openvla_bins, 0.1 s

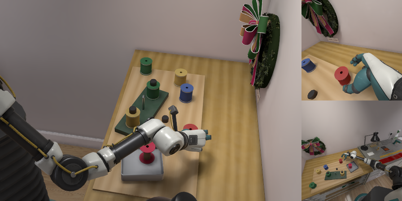R 152 126 1306, -4 4 100, 100 2 4, 71, tips 15 4 125, 23 90 125, 7 90 125, -10 40 66, -21 39 59. Base. Camera 1945, 3 -74 -67

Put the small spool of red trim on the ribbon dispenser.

128 128 129 128 128 128 189 128 128 128 128 128 128 128 128 128 128 128 128 128 128 128 128 128 128
